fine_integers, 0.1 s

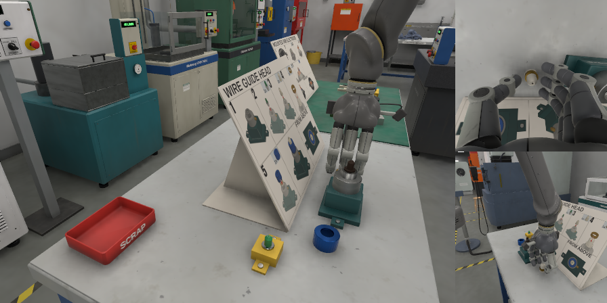R 169 -433 888, 7 7 -100, 70 70 10, 38, tips 0 -31 175, 30 28 178, 0 30 178, -30 29 178. Base. Camera 671 30 1236, -33 -83 -46, -93 37 0
16950,-43326,88827,11883,28607,1407,3761,0,-3135,17543,3034,2795,17783,0,2956,17783,-3034,2852,17791,0,0,0

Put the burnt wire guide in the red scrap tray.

16951,-43339,90813,11883,28611,1411,3721,0,-3158,17537,3034,2829,17795,0,2856,17783,-3034,2891,17789,-1,-4,0
